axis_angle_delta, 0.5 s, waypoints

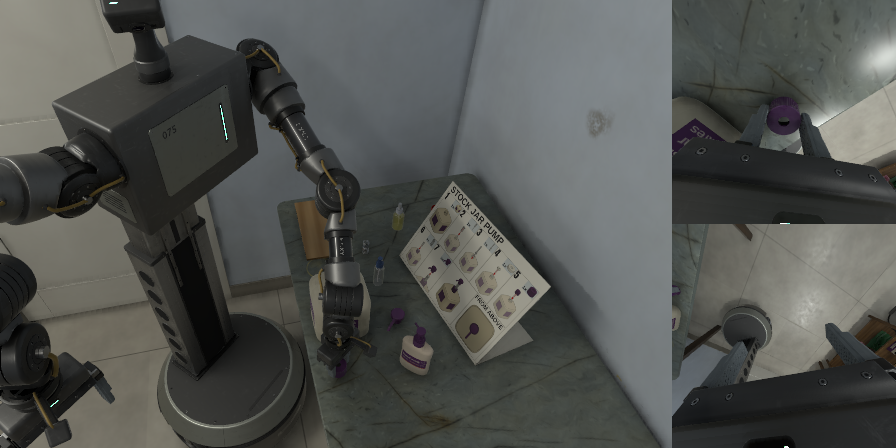R 364 -519 464, 0 0 -100, 0 -100 0, 110. L 504 -17 36, 1 0 -100, -10 -99 0, 43. Base. Camera 853 -550 1189, -39 59 -71, 83 56 0

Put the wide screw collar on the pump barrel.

right position: 0.0 0.0 0.0
left position: -2.3 3.7 18.3; rotation: 0.00 0.03 -1.00 14.2; gripper: 3.2
base: 0.0 0.0 0.0
